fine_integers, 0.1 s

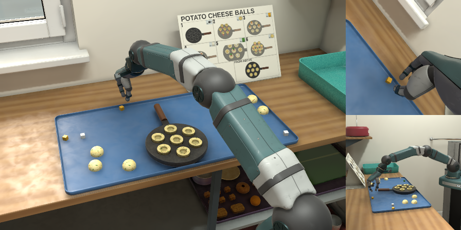R 771 -290 69, -1 0 -100, 92 -40 -1, 7, tips 16 31 123, 16 62 124, 6 43 73. Base. Camera -2 562 775, 46 -68 -57, -83 -56 1
77066,-28993,6913,-26144,-17212,130,697,1572,3054,12299,1595,6181,12407,614,4323,7291,0,0,0

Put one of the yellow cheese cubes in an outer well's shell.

78298,-28955,5580,-26182,-17265,-5,1480,1482,2489,12453,1520,6844,12523,613,4330,7462,2,-1,3
